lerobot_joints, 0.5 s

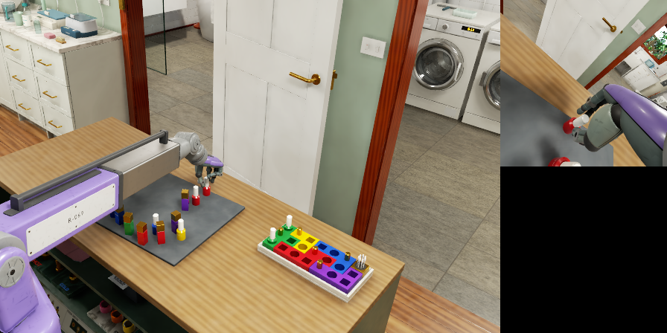R joints -27 81 249 -10 -45 17, 796 373 66, 0 0 -100, 97 26 0, 24, tips 15 28 122, 24 67 123, 7 67 123, -9 31 78, -19 33 70. Torso joints 702. Base. Camera 9 -794 982, 55 66 -52, 78 -62 5
{"j1.pos": -27.1, "j2.pos": 80.9, "j3.pos": 249.1, "j4.pos": -10.2, "j5.pos": -44.7, "j6.pos": 16.9, "grip.pos": 26, "thumb_x.pos": 15.0, "thumb_y.pos": 28.1, "thumb_z.pos": 122.0, "index_x.pos": 24.0, "index_y.pos": 67.2, "index_z.pos": 123.5, "middle_x.pos": 6.6, "middle_y.pos": 66.9, "middle_z.pos": 122.5, "ring_x.pos": -9.1, "ring_y.pos": 31.2, "ring_z.pos": 78.0, "little_x.pos": -18.6, "little_y.pos": 32.5, "little_z.pos": 70.1, "t1.pos": 702.1, "forward.pos": 0.0, "left.pos": 0.0, "turn_left.pos": 0.0}

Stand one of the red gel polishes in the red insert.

{"j1.pos": -27.1, "j2.pos": 80.9, "j3.pos": 249.1, "j4.pos": -10.2, "j5.pos": -44.7, "j6.pos": 16.9, "grip.pos": 9, "thumb_x.pos": 15.1, "thumb_y.pos": 37.0, "thumb_z.pos": 122.1, "index_x.pos": 24.0, "index_y.pos": 58.2, "index_z.pos": 121.5, "middle_x.pos": 6.6, "middle_y.pos": 59.7, "middle_z.pos": 122.5, "ring_x.pos": -8.7, "ring_y.pos": 30.8, "ring_z.pos": 77.1, "little_x.pos": -18.1, "little_y.pos": 32.9, "little_z.pos": 70.7, "t1.pos": 702.2, "forward.pos": 0.0, "left.pos": -0.1, "turn_left.pos": 0.0}
